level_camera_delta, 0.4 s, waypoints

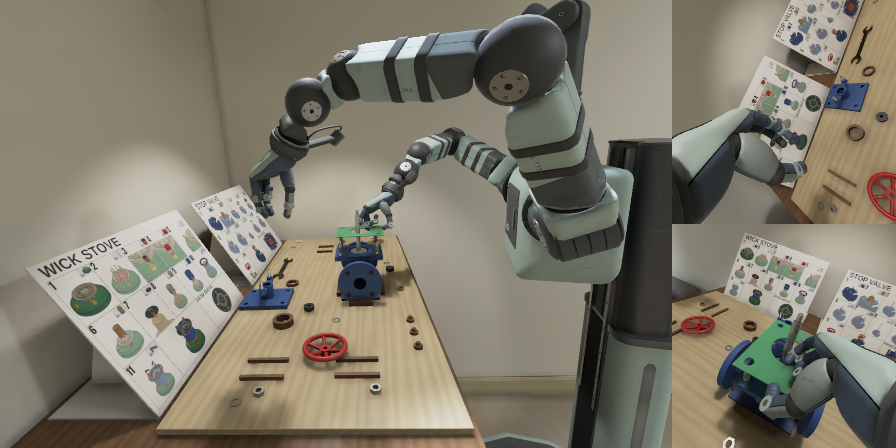R 92 244 871, -4 84 -54, -100 -1 4, 19, tips 14 17 91, 14 60 92, 5 37 56, -8 35 50. L -115 119 599, 0 100 0, 86 0 -50, 30, tips 12 -18 104, 20 -60 105, 5 -61 106, -8 -34 55. Base. Camera 417, -2 24 97, 100 6 0

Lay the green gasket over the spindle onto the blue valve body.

R497507498500500500485t500502498i501495498m500500500r500500500 L500500500500500500501t500501500i500500500m500500500r500500499 B500500500
